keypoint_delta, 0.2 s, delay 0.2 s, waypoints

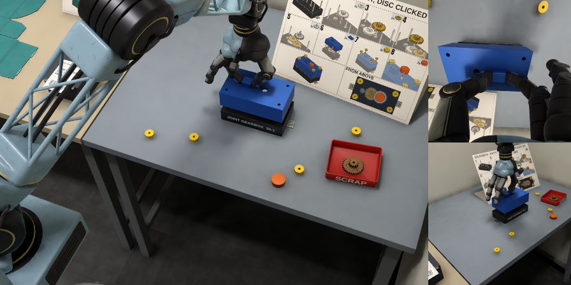R 13 1152 1051, 0 100 0, -92 0 40, 19, tips 0 -24 175, 30 96 176, 0 19 177, -30 94 177. Base. Camera 1291, -5 80 59, 100 6 0

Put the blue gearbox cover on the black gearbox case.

R500505501487501505514501493t500522491i500500500m500467483r500500500 B500500500
